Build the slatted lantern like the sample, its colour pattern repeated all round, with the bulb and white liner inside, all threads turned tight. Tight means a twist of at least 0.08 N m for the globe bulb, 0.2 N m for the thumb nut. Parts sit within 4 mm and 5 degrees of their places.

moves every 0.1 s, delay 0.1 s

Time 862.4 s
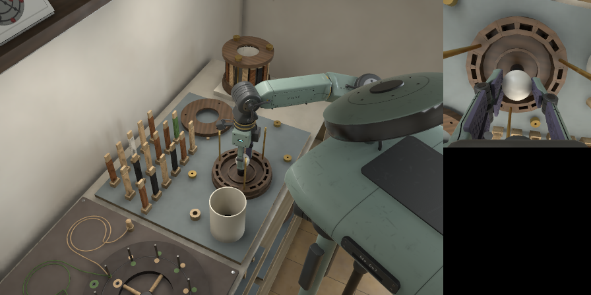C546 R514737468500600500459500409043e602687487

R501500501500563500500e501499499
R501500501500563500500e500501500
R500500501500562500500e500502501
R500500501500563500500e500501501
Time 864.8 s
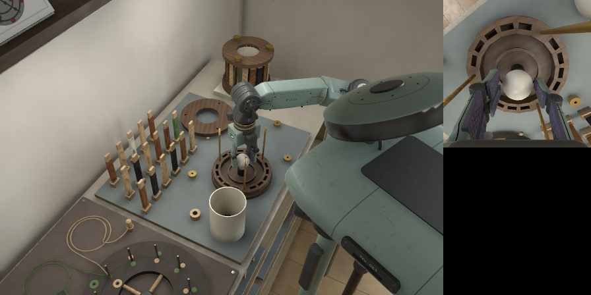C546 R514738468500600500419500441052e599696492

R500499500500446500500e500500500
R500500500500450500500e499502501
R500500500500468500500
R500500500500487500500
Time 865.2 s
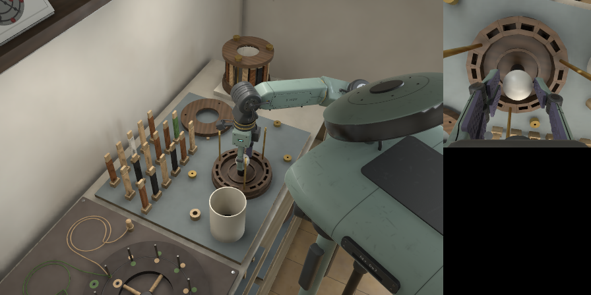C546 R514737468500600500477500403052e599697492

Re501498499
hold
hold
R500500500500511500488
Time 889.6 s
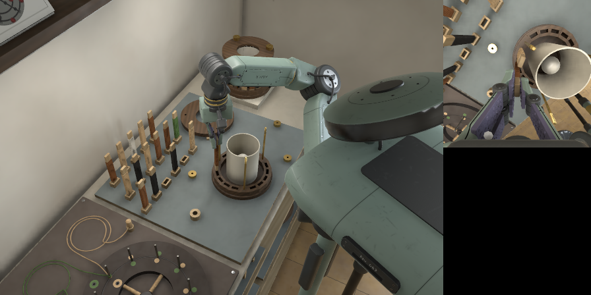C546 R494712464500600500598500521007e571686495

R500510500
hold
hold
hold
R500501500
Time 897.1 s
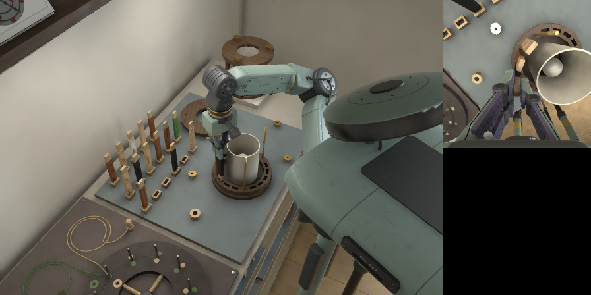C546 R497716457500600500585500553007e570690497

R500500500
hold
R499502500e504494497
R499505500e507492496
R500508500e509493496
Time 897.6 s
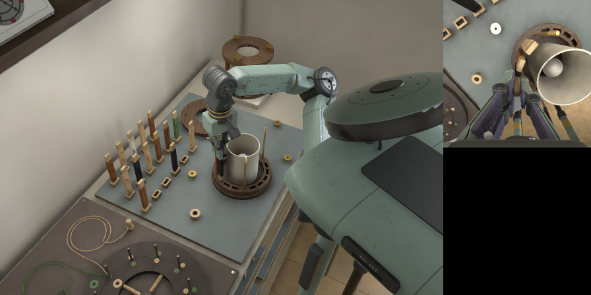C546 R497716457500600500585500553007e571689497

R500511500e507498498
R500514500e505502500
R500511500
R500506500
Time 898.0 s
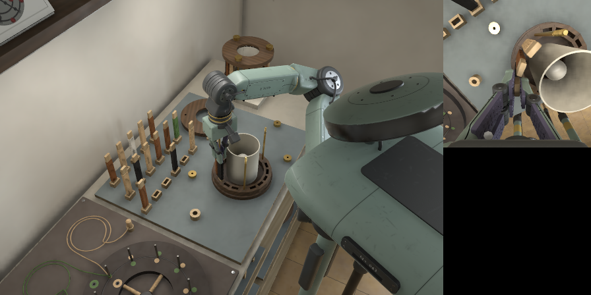C546 R497721457500600500585500553007e573687496

hold
hold
R500501500500500500517
hold
hold
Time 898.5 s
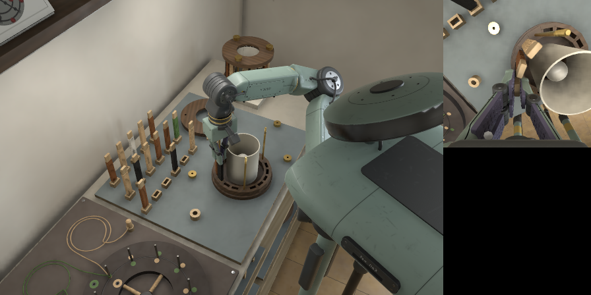C546 R497722457500600500585500553008e574688496

hold
R500500500
hold
R500495500
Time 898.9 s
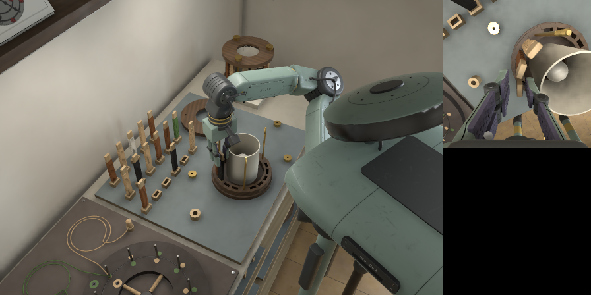C546 R497722457500600500585500553024e574688496

R500485500
R499475499
R496468498
R489472496500503500500
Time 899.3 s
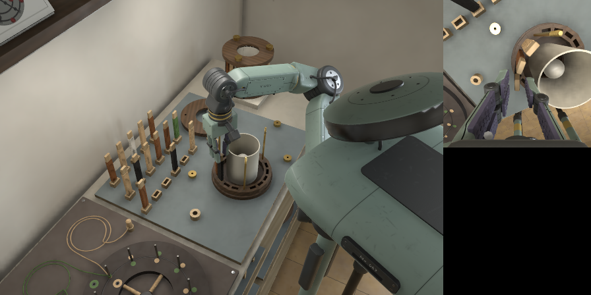C546 R497716457500600500585500553024e573686495

R477482492500510500500
R464492486500518500500
R452497481500525500500e453483490
R444500478500529500500e440495493
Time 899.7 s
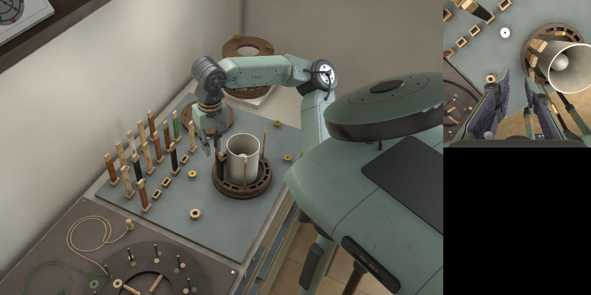C546 R488708454500600500591500541024e564677491

R439501477500531500500e432504492
R438502476500532501500e432508487
R440503476500532501500e438505481
R442508477500531501500e446501477
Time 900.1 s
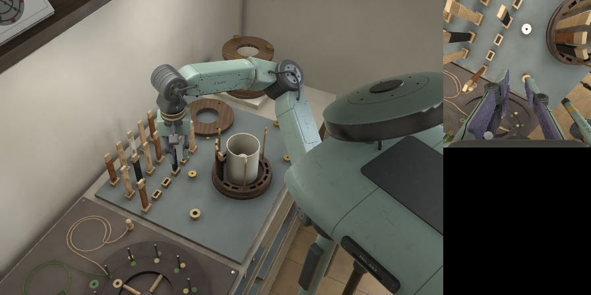C546 R465708444501600500600499501024e538676487

R448514480501528501500e453508481
R460518485501523501500e464512486
R473519490500517501500e478510492
R485514495500511502500e491504496
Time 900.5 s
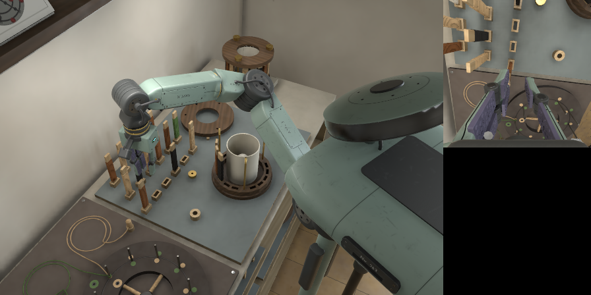C546 R444712436501600500593499462024e518679478

Re498502500
R499502500
hold
hold
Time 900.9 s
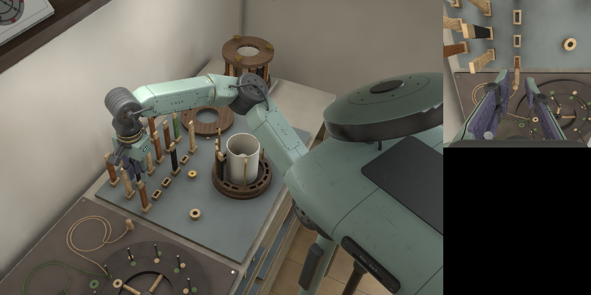C546 R440716434500600500588500453024e516680477

hold
R500510500
R500520500
R499525500
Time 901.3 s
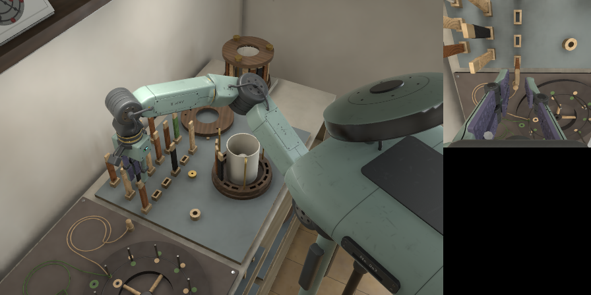C546 R440717434499600500589501454024e516681478

R500522500
R500513500
hold
hold
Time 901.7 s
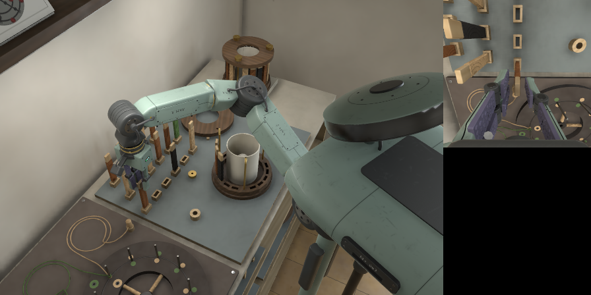C546 R440726435500600500589501453024e516684480

hold
R500500500500500499476
hold
R500500499500500500500
hold
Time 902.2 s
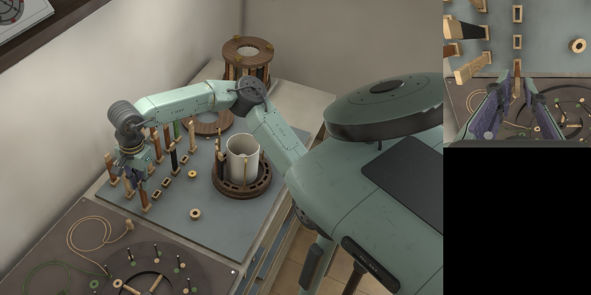C546 R440726435500600500589500453016e516684480

hold
hold
hold
hold
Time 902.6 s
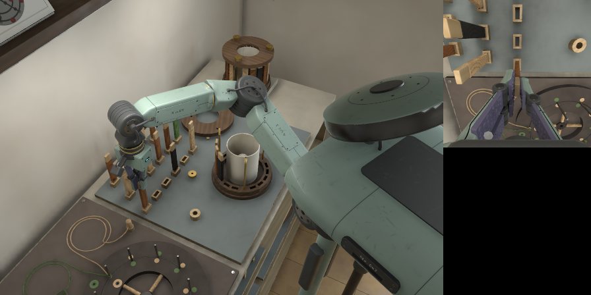C546 R440726434500600500589500453007e516684480

R500494500
R500485501
R503475501500498500500
R508469501500495500500
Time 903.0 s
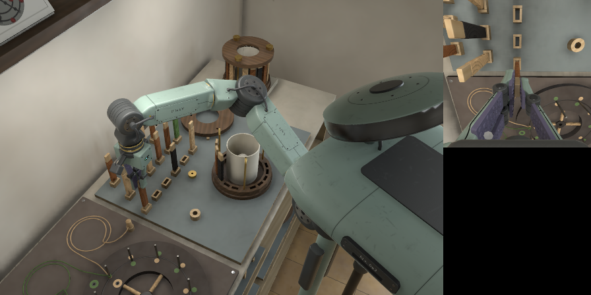C546 R440723435500600500588500453007e516683479

R520469503500487500500
R535473506500475500500
R549481509500464500500
R559489511500457499500
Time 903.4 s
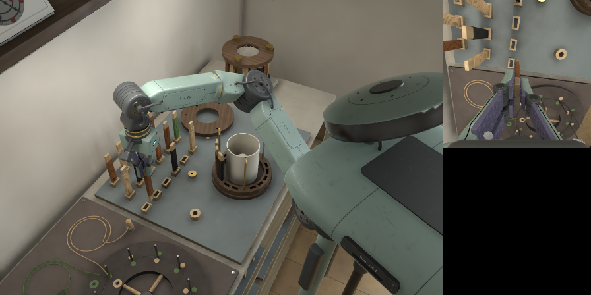C546 R448711436499600500596501471007e521680480

R563495512500454499500e537518527
R564498512500453498500e545512523
R564500511500453498500e552505518
R565500511500454498500e559501514
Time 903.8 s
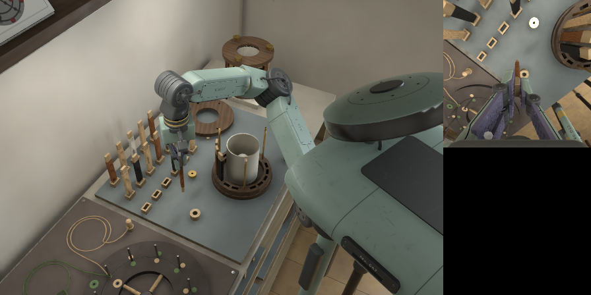C546 R472708441499600500595501533007e537685491

R558500514500462499500e560500509
R548501519500474499500e560497503
R535505520500486499500e549501501
R521510517e534503500
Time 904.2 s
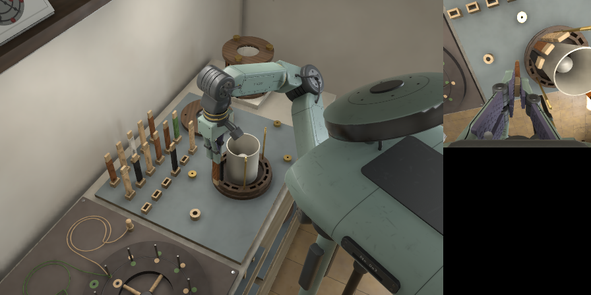C546 R496708447499600500565501576007e562685496

R511515512500498499500e526500498
R504519506e518498497
R501516501e509501499
R500509500e503502500
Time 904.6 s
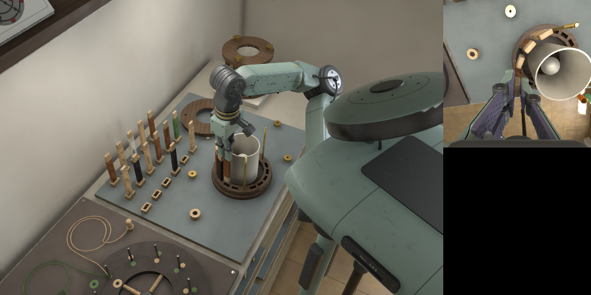C546 R502713452500600500561500579007e574686495

hold
R500500500
hold
R500501499
R500502499
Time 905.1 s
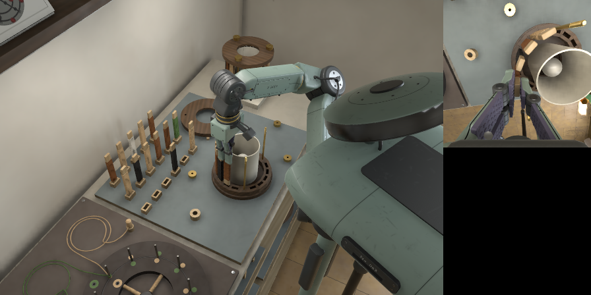C546 R502716452500600500561500579007e574686495

R500505499
R500508500
R500511500
R500514500
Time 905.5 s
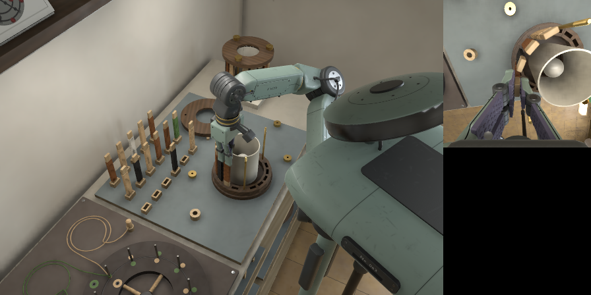C546 R502717452500600501561500579007e574687496

R500512500
R500506500499500500500
hold
hold
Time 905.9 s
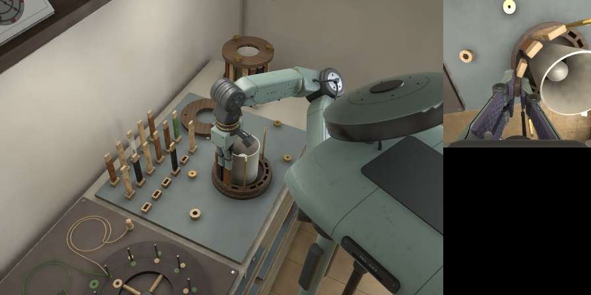C546 R502722452500600500561500579007e575689497

R500500499500500500517
hold
hold
hold
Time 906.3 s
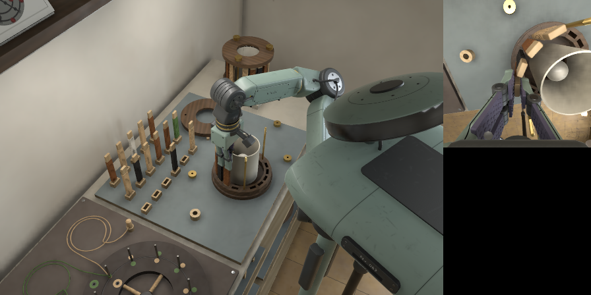C546 R502722452500600500561500579011e575689497

hold
hold
R500494501
R500485501
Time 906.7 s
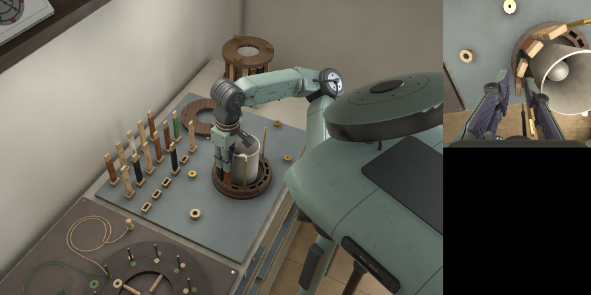C546 R502722452500600500561500579024e575689497

R498475500
R496469499
R487472499500504500500e488478491
R475482499500512499500e483474488
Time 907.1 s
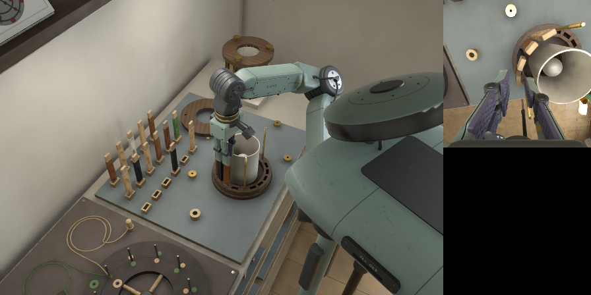C546 R501713452500600500561500579024e573685495

R460492498500521500500e472476488
R447498498500528500500e455487493
R439500497500532500500e442496495
R434501497500534500500e437500493
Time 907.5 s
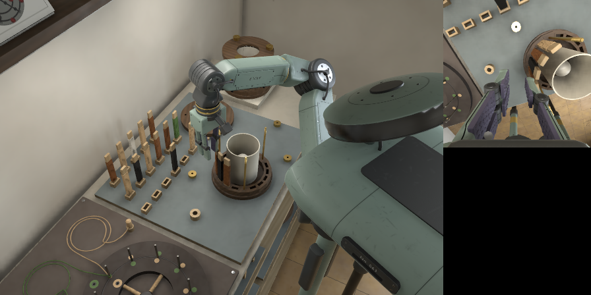C546 R486708451500600500580500561024e561677491

R433501496501535501500e439500488
R434501497501535501500e440505485
R433502496501535501500e441504480
R433504497501535501500e446500474
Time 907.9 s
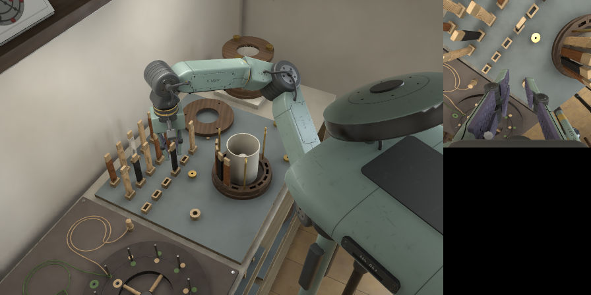C546 R460707449501600500599499517024e536677486

R437508497501533501500
R444514497501530502500
R455518498501526502500
R471519499501518501500
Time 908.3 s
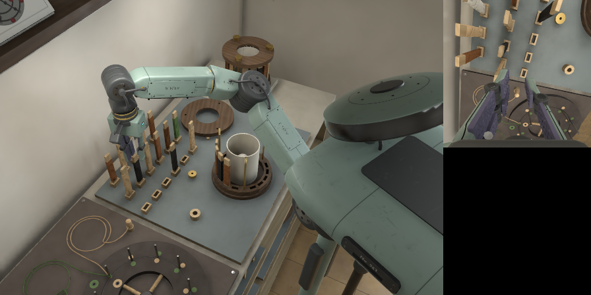C546 R434710448501600500596499471024e515677475

R484514499500511501500
R493508500500505501500
hold
hold
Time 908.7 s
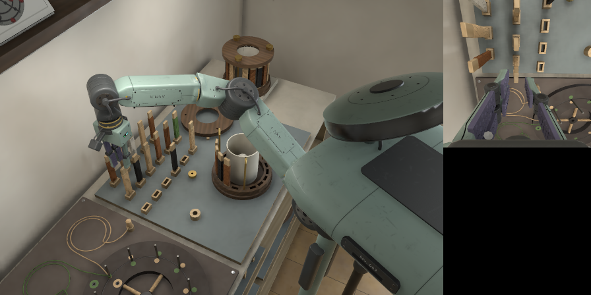C546 R426716447501600500589499454024e509680471

hold
R500510500
R500519500
R500524500
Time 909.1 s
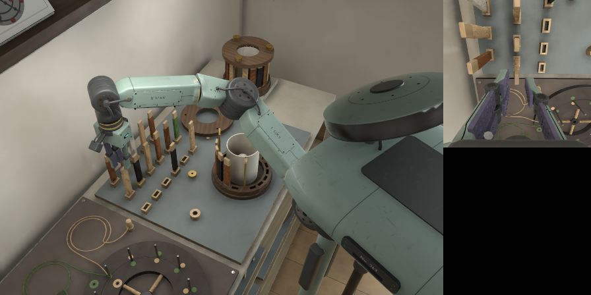C546 R426718447500600500589500454024e509680472

R500521500
R500514500
hold
hold
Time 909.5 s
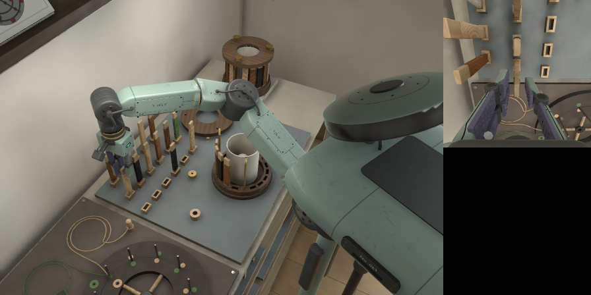C546 R426726447500600500589500454024e510684474

hold
R500499500500500500476
hold
hold
hold
